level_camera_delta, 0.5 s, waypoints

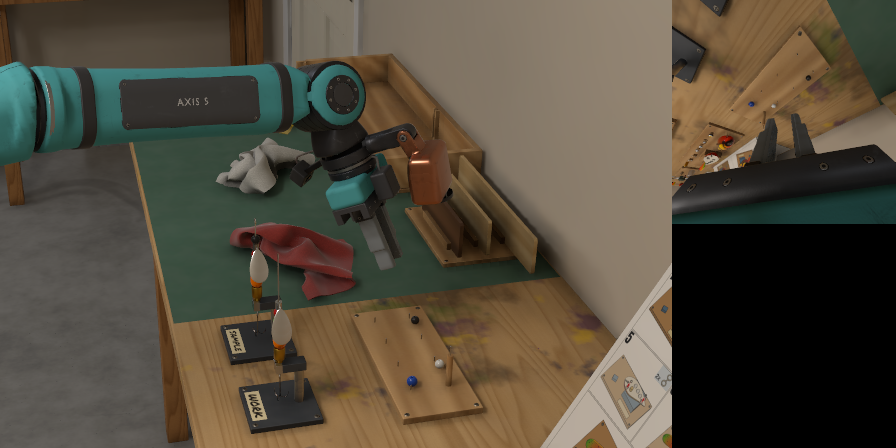R 76 682 1260, 39 91 -16, 34 2 94, 21. Camera 826, 0 45 89, 100 -1 0

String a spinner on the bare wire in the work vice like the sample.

R545593547502472501500
